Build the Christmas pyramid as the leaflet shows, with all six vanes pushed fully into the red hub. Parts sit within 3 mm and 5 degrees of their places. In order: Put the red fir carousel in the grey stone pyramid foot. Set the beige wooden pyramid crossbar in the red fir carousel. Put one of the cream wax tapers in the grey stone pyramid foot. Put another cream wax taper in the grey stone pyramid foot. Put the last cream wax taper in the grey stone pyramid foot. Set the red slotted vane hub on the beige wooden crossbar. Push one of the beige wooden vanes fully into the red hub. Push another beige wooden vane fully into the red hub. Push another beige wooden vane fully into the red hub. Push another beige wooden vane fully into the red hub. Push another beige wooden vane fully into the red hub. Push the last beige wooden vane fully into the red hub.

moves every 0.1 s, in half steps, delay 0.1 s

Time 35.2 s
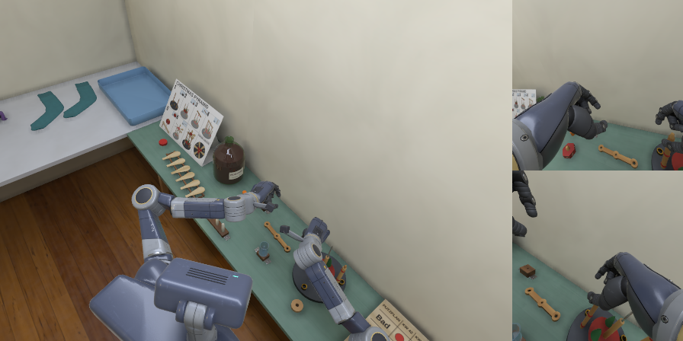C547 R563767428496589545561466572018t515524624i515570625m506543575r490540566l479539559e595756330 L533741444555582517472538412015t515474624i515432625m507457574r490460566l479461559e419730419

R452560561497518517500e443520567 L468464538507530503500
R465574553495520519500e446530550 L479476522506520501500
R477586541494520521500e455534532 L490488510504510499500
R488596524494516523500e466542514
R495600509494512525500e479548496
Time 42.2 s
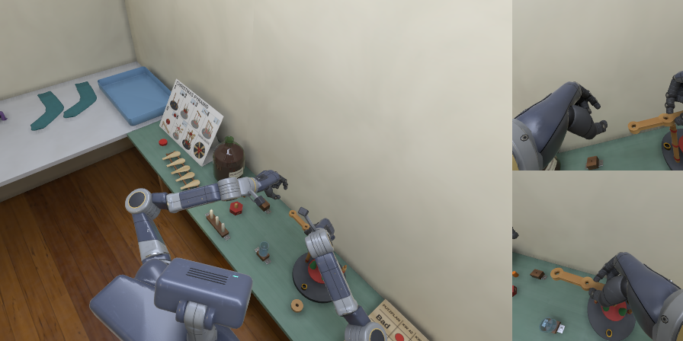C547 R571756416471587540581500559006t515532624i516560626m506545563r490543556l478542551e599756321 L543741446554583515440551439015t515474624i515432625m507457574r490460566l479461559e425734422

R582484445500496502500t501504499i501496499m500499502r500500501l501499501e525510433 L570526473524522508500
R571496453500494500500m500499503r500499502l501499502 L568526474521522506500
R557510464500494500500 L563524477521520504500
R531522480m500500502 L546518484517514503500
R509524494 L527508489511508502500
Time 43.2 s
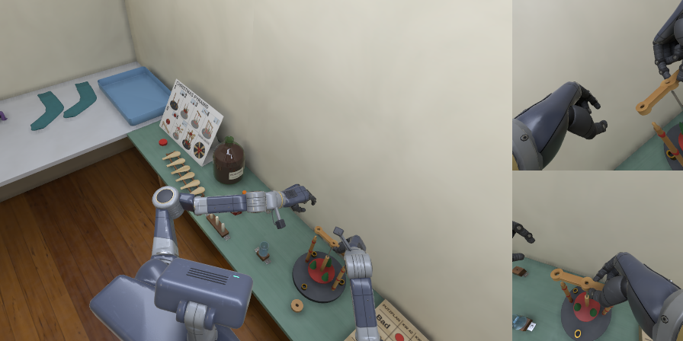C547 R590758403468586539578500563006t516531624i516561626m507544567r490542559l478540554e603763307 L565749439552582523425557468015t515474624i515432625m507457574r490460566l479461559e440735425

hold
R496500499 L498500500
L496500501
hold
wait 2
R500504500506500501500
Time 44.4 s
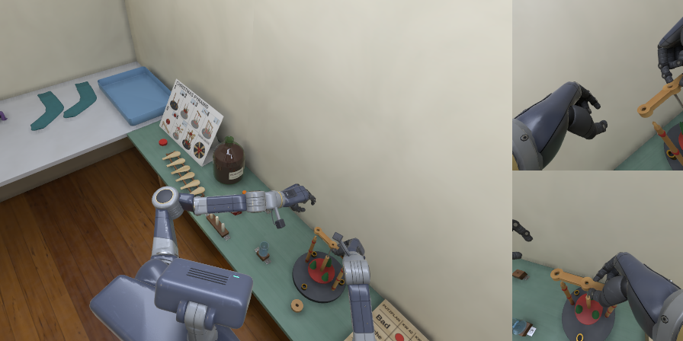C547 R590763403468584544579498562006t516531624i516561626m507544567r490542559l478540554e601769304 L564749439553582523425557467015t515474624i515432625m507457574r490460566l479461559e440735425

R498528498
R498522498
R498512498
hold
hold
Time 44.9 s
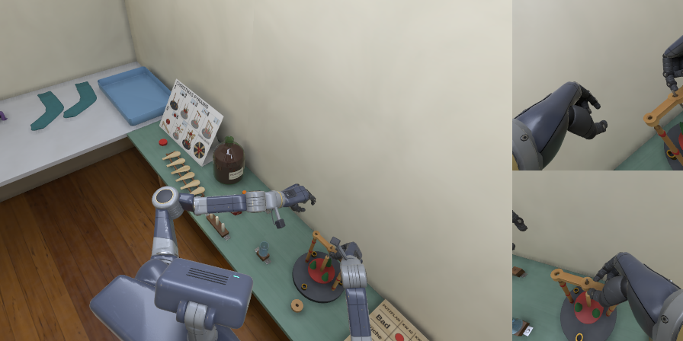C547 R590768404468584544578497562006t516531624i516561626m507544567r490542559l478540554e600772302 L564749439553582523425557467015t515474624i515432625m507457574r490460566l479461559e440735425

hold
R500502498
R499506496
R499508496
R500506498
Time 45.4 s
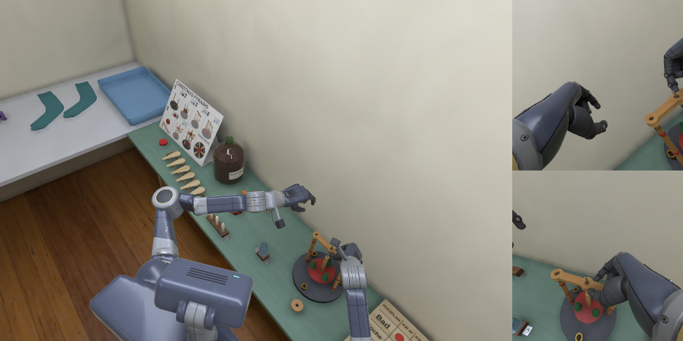C547 R590769403468584544578498562006t516531624i516561626m507544567r490542559l478540554e600773301 L564749439553582523425557467015t515474624i515432625m507457574r490460566l479461559e440735425

R500506498
R498508498
hold
hold
hold
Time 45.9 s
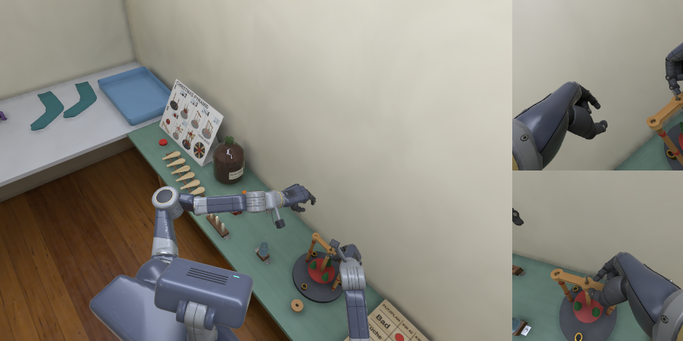C547 R590771403468584544578498562006t516531624i516561626m507544567r490542559l478540554e599774301 L564749439553582523425557467015t515474624i515432625m507457574r490460566l479461559e440735425

R500504498
R500508498
R498510498
R498508498
R500504498
hold
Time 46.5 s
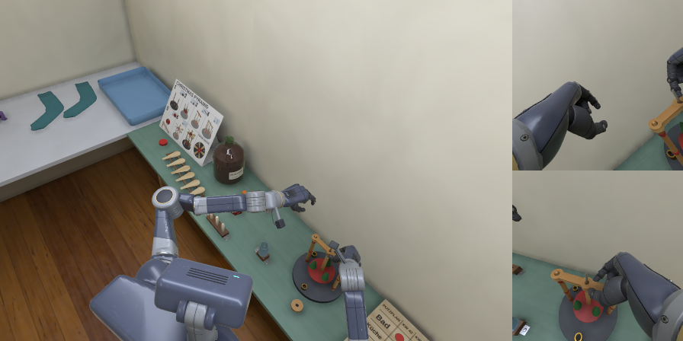C547 R590773403468584544578498562006t516531624i516561626m507544567r490542559l478540554e598776300 L564749439553582523425557467015t515474624i515432625m507457574r490460566l479461559e440735425

hold
Rt500504499i500496499 L483496505498496498500
Rt500501500i500499500 L462494515493490497500e473504497
Rt500499500i500501500 L439492525491482495500e450502493
Rt500498500i500502500 L422492532489478494500
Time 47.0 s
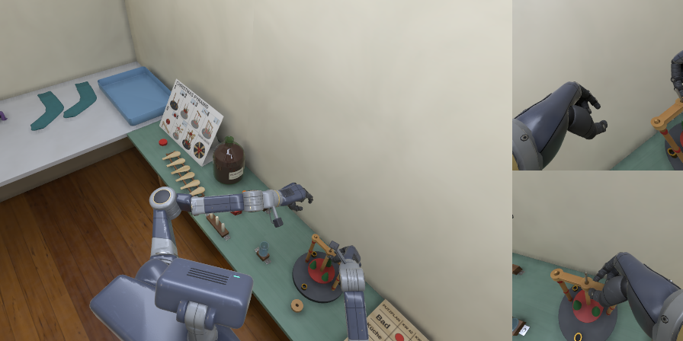C547 R590773403468584544578498562007t516531624i516561626m507544567r490542559l478540554e598776300 L559748442552582523428557462015t515474624i515432625m507457574r490460566l479461559e433736424

Rt500497500i500503500 L413490536486476492500
R500496498t500496500i500504500 L411490538486474492500e438510480
R505484491t500497500i500505500m500500502r500500502l500500502 L411490538487474494500
R509466482i499504500m500501503l501498503 L413490538485474495500
R511450480t499500500m500501504 L413490536485474495500e447506475
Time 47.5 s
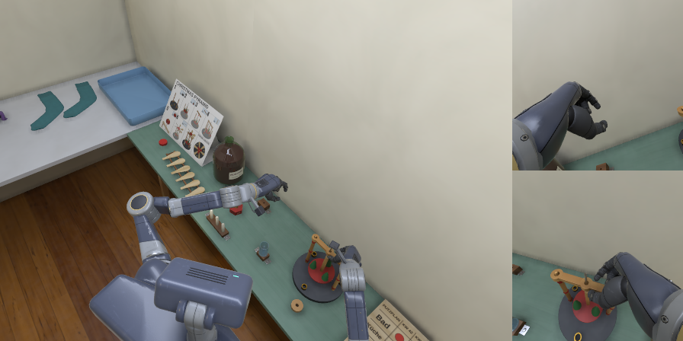C547 R591771402468584544579498562014t516526624i516566626m507544568r490542560l478540555e599774299 L535746453552581526444555439015t515474624i515432625m507457574r490460566l479461559e415740418

R507440484m500500502r500500502l501499503 L413490538487476494500e448500472
R478444504500496500500m500500502 L413490538487476494500e450500470
R445454524500494500500m500500502r500500502 L413490538486474492500e454502469
R421472538500494502500r500500502l500500501 L411490538486474492500e458502469
R410490544502494502500m499500502 L411492538487474494500e462500470
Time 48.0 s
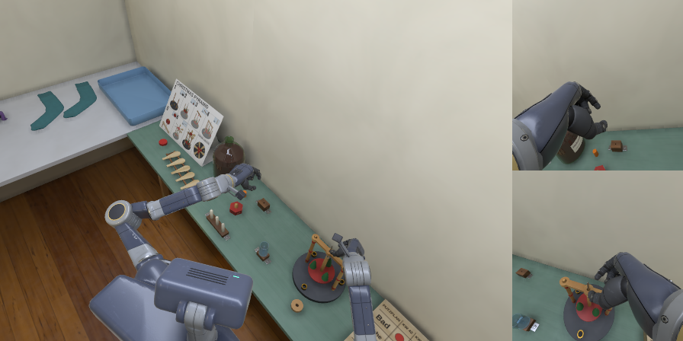C547 R585757404467584543577498564015t515526624i515568626m507545572r490542563l479539558e601764308 L511743463551581527465549420015t515474624i515432625m507457574r490460566l479461559e401740409

R404498545502492502500l500501501 L417492537487476494500e469498473
R404500543503492504500m500499501r500499501 L427490533487478494500
R406500543503494504500m500499501e477486565 L445492522491484497500
R406500545502494502500r500499501e475484565 L466494512496490499500
R408498545502492502500e469484564 L487496504
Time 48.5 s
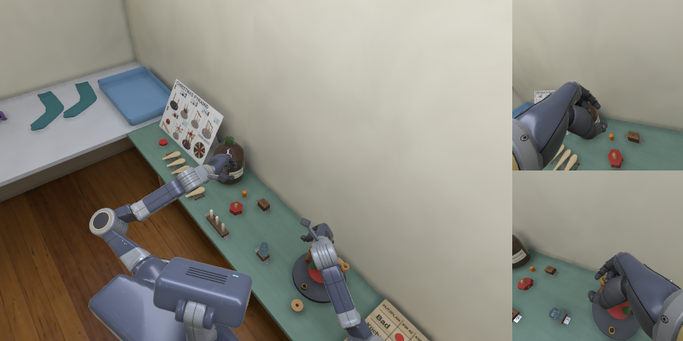C547 R558757417462582542572498569015t515526624i515568626m506544574r490541565l479539559e596760326 L492742472550582528483541410015t515474624i515432625m507457574r490460566l479461559e394741404

R406500543503492504500e462488561
R408506543505494503500e457494558
R408514543504494501500e455496555
R410526542502492502500e452500551 L499498496
R414534542503492504500e451510543
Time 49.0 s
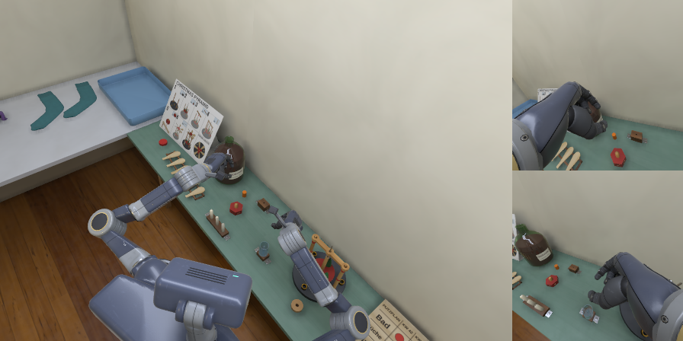C547 R532759430457581541567498574014t515526624i515568626m506543574r490540566l479539560e584758342 L491741473550582528484541410015t515474624i515432625m507457574r490460566l479461559e394740403

R419546538503494504500e451520535
R423556534502494502500e454522528
R429566533502496502500e455528522
R434572530502496502500e456530518
R438576527502496502500e459532511
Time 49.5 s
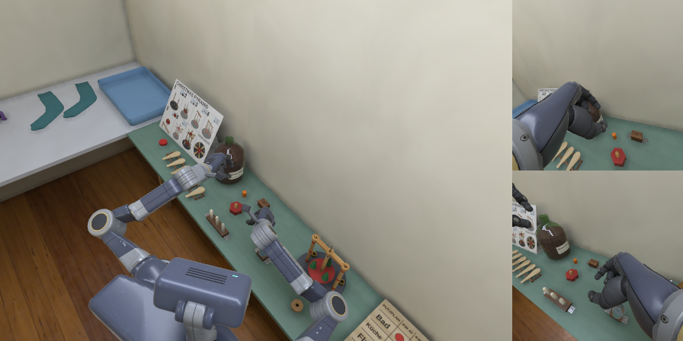C547 R510775440453579539563498578014t515526624i515568626m506543574r490540566l479539560e571764350 L490741473550582528484541410015t515474624i515432625m507457574r490460566l479461559e394740403

R442578526502496502500e457530510
R444580526502496502500e455528510
R446578526502496502500e453526510
R454566524502498502500e457520510
R465554522
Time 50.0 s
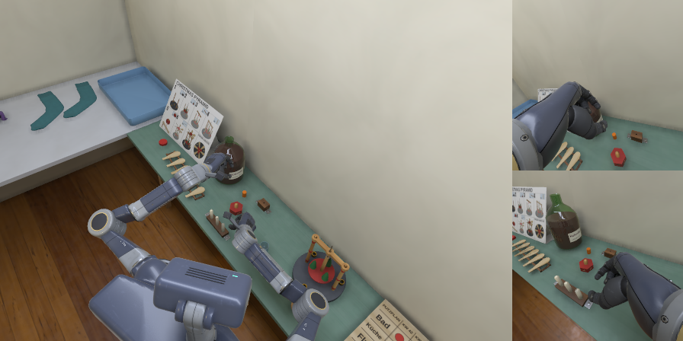C547 R494796448451578538560498580014t515526624i515568626m506543574r490540566l479539560e558771353 L490741473550582528484541410015t515474624i515432625m507457574r490460566l479461559e394740403

R476540516
R484526511
R492512503
hold
hold
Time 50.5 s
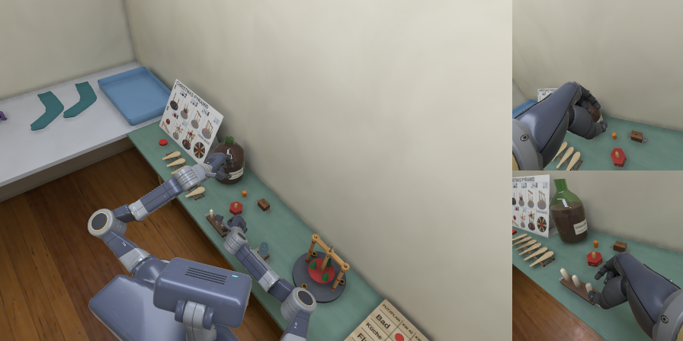C547 R488805452451578539560498580014t515526624i515568626m506543574r490540566l479539560e553773354 L491741473550582528484541410015t515474624i515432625m507457574r490460566l479461559e394740404

hold
hold
R502498498 L501498496
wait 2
R501498496
L501498496
R502498498
R498504500
R493514505
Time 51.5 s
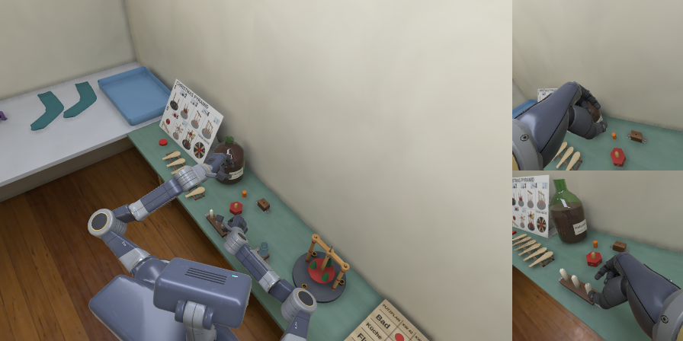C547 R489805452451578539560498580014t515526624i515568626m506543574r490540566l479539560e553773354 L491741473550582528484541410015t515474624i515432625m507457574r490460566l479461559e394740404

R487520508
R487520508
R491516506
R490514504
R494508503
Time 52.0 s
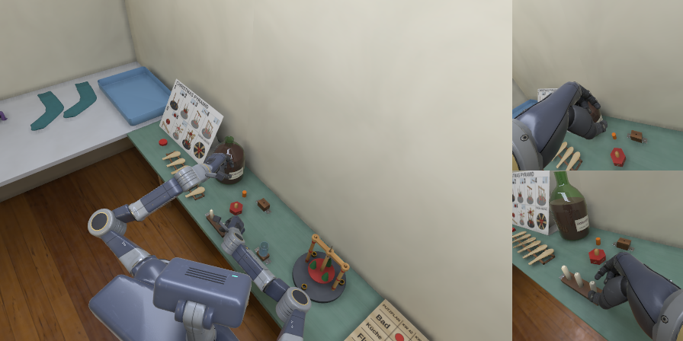C547 R485810455450578539560498580014t515526624i515568626m506543574r490540566l479539560e548774355 L491741473550582528484541410015t515474624i515432625m507457574r490460566l479461559e394740404

R498502500
hold
hold
Rt500505500i500494500
Ri500493500
Rt500505500i500493500
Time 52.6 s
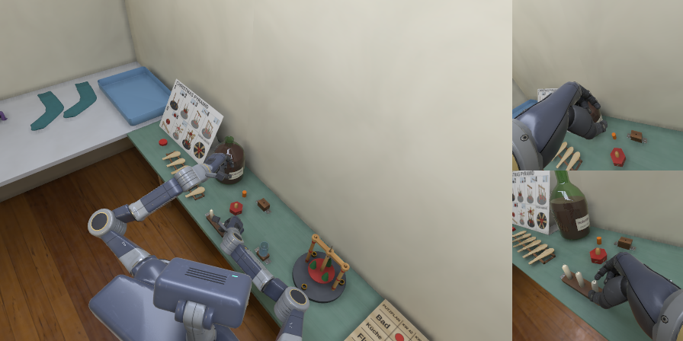C547 R485811455451578539560498580009t515530624i515564626m506543574r490540566l479539560e547774355 L491741473550582528484541410015t515474624i515432625m507457574r490460566l479461559e394740404

Rt500505500i501492500
Rt500504500i501493500
Rt500505500i501492499
Rt500504499i501494498
Rt501508497i502491496m500500498r500500498l500500498
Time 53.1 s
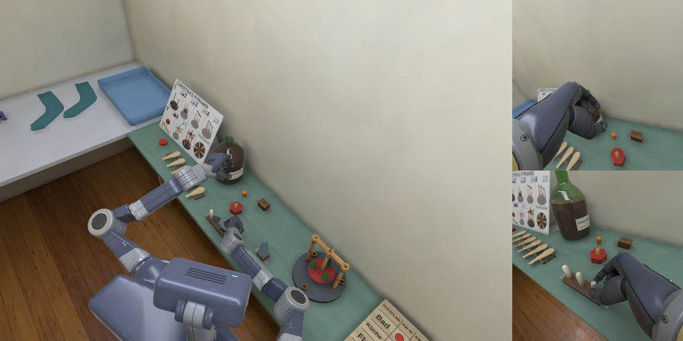C547 R485811455451578539560498580003t515532625i516557627m506543574r490540566l479539560e547774355 L491741473550582528484541410015t515474624i515432625m507457574r490460566l479461559e394740404

Rt501512496i502489496m500500497r500500497
Rm500500497l501500497
Rm500500497r500500497
R501488496i501488496m500500497r500500497l501501498
R499476496m500500497l500500498
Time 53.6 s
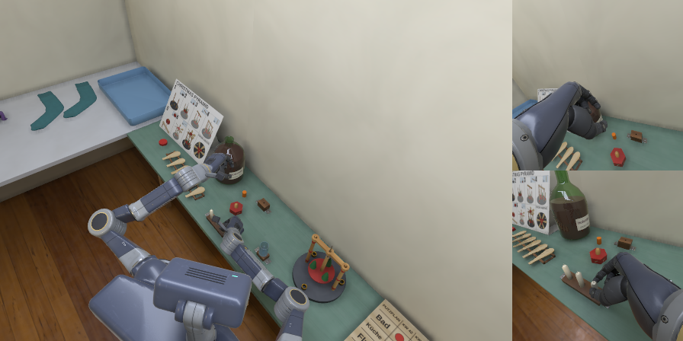C547 R485810455451578539560498580002t515533624i516557626m506544570r490540562l479540556e548773355 L491741473550582528484541410015t515474624i515432625m507457574r490460566l479461559e394740404

R500468498t502511497m500500497r500500497l500500498e505482505
R500468498
R502470498i502489496m500500497r500501497l500501498
R501474496500498500500
R499484496m500500497l500501498
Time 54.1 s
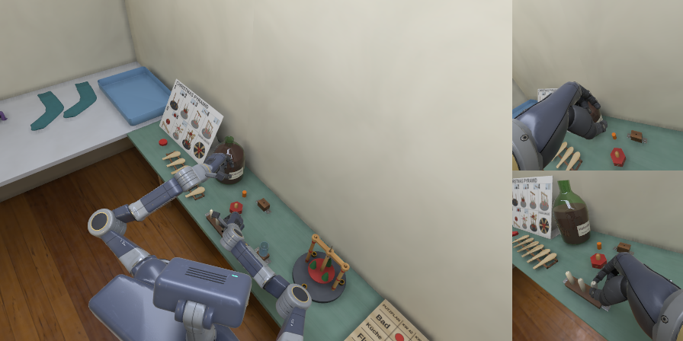C547 R485802455450578539559498581003t515533625i516557626m506544566r490541558l479541553e549770356 L491741473550582528484541410015t515474624i515432625m507457574r490460566l479461559e394740404

Rr499501498l500501498
hold
Rm500501498r499501499
R503496495
R514486485500506500500
R526472473500510500500 L505498495
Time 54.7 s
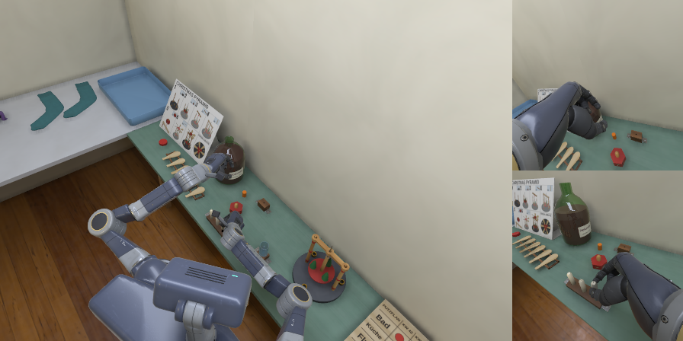C547 R486801455451578539560498580003t515533625i516557626m506545562r490542556l478542551e550770356 L491741473550582528484541410015t515474624i515432625m507457574r490460566l479461559e394740404

R541456456500514500500e541500489 L523498490502506502500
R555444442500518500500e550498485 L544498482507512503500
R564442438500520500500e551498481 L570498471511518504500
R569446439500518500500e549500477 L591498464513524506500
R572452439500516500500e552502473 L599498462514526508500
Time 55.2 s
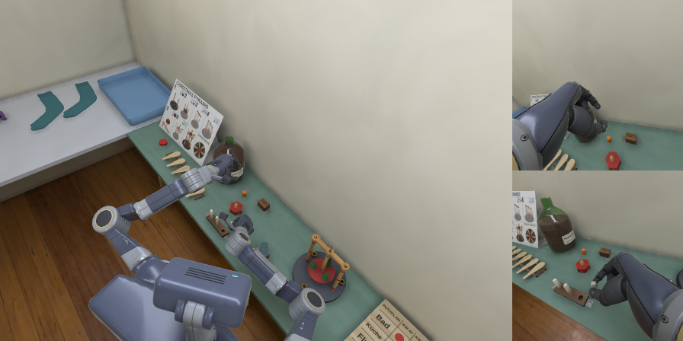C547 R500788442457578546572498570003t515533625i516557626m506545562r490542556l478542551e563770351 L503741468551582527473545415015t515474624i515432625m507457574r490460566l479461559e401739409

R576456438500514500500e554500470 L599498462516526507500
R579462439498512500500e555502464 L599498460516526507500
R581466441498510500500e556506458 L599498460516526507500
R583472439500508500500e556508450 L601500460515526505500
R584476436e557510441 L599504462515526505500
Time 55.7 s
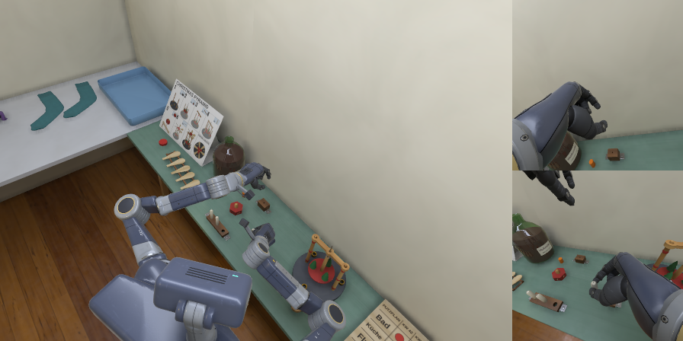C547 R521778426463577551579498561003t515533625i516557626m506545562r490542556l478542551e579772340 L530741459551582526450553431015t515474624i515432625m507457574r490460566l479461559e417736419

R586478436498502500500e555512433 L597516463513526506500
R586484436498502500500e550514426 L595528463513526506500
R584488436e547516419 L589540464513524506500
R582490435e541520412 L585550465513524506500
R582494433500498500500e532524403 L580554468513522506500
